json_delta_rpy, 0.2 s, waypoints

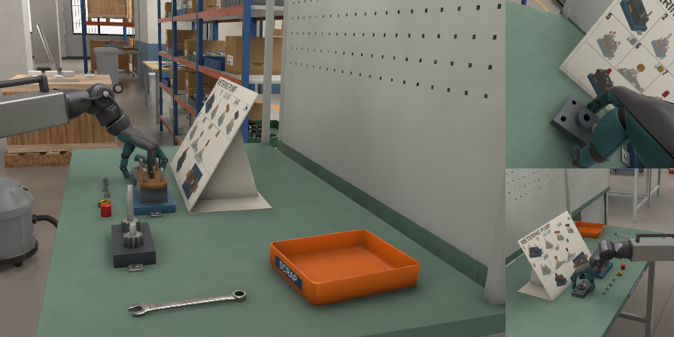R 596 538 19, 0 0 -100, 96 27 0, 73, tips 16 4 122, 24 92 122, 6 92 123, -8 30 71, -18 31 63. Base. Camera 848 -760 388, 3 96 -26, 100 -2 3

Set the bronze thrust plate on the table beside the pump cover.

{"arm": {"position": {"x": 0.1, "y": 0.3, "z": 21.6}, "thumb": {"thumb_x": -0.9, "thumb_y": -0.5, "thumb_z": 0.2}, "index": {"index_x": 0.0, "index_y": -0.4, "index_z": 0.6}, "middle": {"middle_x": -0.5, "middle_y": -0.9, "middle_z": -0.2}, "ring": {"ring_x": 0.0, "ring_y": 1.0, "ring_z": 3.0}, "little": {"little_x": 0.0, "little_y": 2.0, "little_z": 4.0}}}
